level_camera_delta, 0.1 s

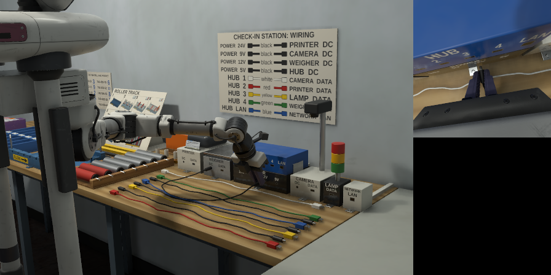R 159 485 1530, 35 86 37, 72 0 -69, 11. Base. Camera 523, -1 21 98, 100 4 0

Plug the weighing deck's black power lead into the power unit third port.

R505500504500500500489 B500500500
